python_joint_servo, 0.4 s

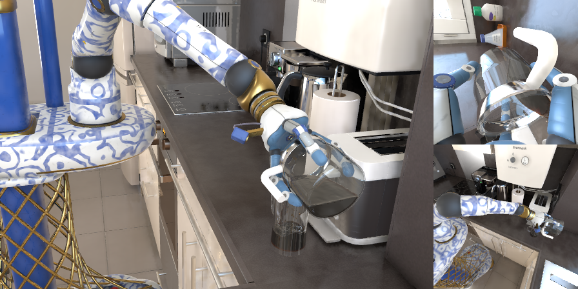R joints 85 51 41 85 -127 37 -39, 392 -677 185, 23 -88 -42, 39 48 -78, 97, tips 0 -59 147, 48 27 146, -48 28 146. Torso joints 589. Camera 54 -1245 495, 26 89 -38, 96 -27 2
arm.servo_j([1.485, 0.891, 0.720, 1.489, -2.224, 0.640, -0.687])
arm.gripper.move(0.097)
arm.move_thumb(0.000, -0.059, 0.147)
arm.move_index(0.048, 0.027, 0.146)
arm.move_middle(-0.048, 0.028, 0.146)
torso.move(0.589)

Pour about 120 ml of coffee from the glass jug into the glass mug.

arm.servo_j([1.486, 0.886, 0.722, 1.498, -2.229, 0.645, -0.679])
arm.gripper.move(0.083)
arm.move_thumb(0.000, -0.024, 0.141)
arm.move_index(0.001, 0.001, 0.130)
arm.move_middle(-0.001, 0.001, 0.129)
